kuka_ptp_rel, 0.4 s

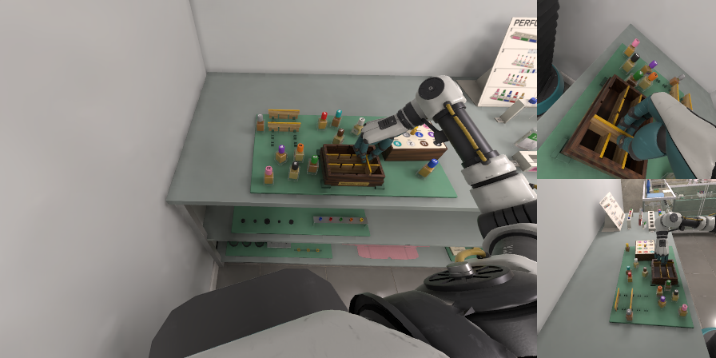R joints 17 61 93 95 -91 -62, 416 -433 70, -2 -1 -100, 33 94 -1, 0, tips 15 40 124, 24 55 126, 6 56 125, -10 42 57, -22 42 52. Torso joints 349. Base. Camera 79 -26 579, 55 -16 -82, -28 -96 1

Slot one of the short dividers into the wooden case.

PTP_REL {A1 -0.59, A2 -1.42, A3 -0.87, A4 -1.47, A5 0.35, A6 -1.19}
GRIP(0.4)
